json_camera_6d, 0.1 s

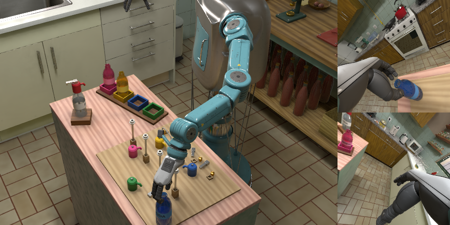R -166 -554 2207, 0 77 63, -98 13 -16, 96, tips 15 -12 123, 21 106 124, 4 106 125. L -17 260 1348, 0 77 63, 48 -56 68, 38, tips 15 -20 125, 23 -73 126, 6 -73 125. Base. Camera 2098, 0 -77 -63
{"right": {"position": [-0.166, -0.554, 2.207], "rotation": [0.202, 0.622, -0.757, -0.979, 0.127, -0.157], "gripper": 0.096, "thumb": [0.015, -0.012, 0.123], "index": [0.021, 0.106, 0.124], "middle": [0.004, 0.106, 0.125]}, "left": {"position": [-0.017, 0.260, 1.348], "rotation": [-0.877, -0.306, 0.370, 0.480, -0.556, 0.679], "gripper": 0.038, "thumb": [0.015, -0.020, 0.125], "index": [0.023, -0.073, 0.126], "middle": [0.006, -0.073, 0.125]}, "base": [0.000, 0.000, 0.000]}

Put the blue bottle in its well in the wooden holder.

{"right": {"position": [-0.166, -0.554, 2.207], "rotation": [0.202, 0.622, -0.757, -0.979, 0.127, -0.157], "gripper": 0.096, "thumb": [0.015, -0.012, 0.123], "index": [0.021, 0.106, 0.124], "middle": [0.004, 0.106, 0.125]}, "left": {"position": [-0.017, 0.269, 1.356], "rotation": [-0.882, -0.301, 0.363, 0.472, -0.558, 0.683], "gripper": 0.029, "thumb": [0.015, -0.026, 0.125], "index": [0.023, -0.067, 0.126], "middle": [0.006, -0.069, 0.125]}, "base": [0.000, 0.000, 0.000]}
